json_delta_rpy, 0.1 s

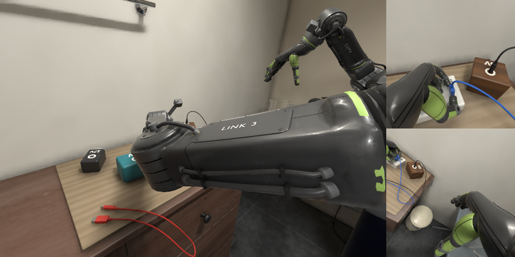R 415 -304 313, 0 0 -100, 100 0 0, 96, tips 15 -12 123, 21 106 124, 4 106 125, -13 107 122, -28 104 102. L 693 26 47, 5 -63 -78, -100 -4 -3, 12, tips 19 -28 106, 18 -65 108, 7 -45 63, -10 -43 56, -22 -41 51. Base. Camera 125 431 378, 67 -64 -38, -67 -74 5

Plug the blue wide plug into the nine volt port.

{"right": {"position": {"x": -0.5, "y": 0.0, "z": 0.2}}, "left": {"position": {"x": -0.3, "y": 0.8, "z": 0.7}, "grip": 0.16, "thumb": {"thumb_x": -0.5, "thumb_y": -1.4, "thumb_z": 0.2}, "ring": {"ring_x": 0.0, "ring_y": -2.7, "ring_z": 1.5}, "little": {"little_x": -1.1, "little_y": -0.8, "little_z": 2.3}}}
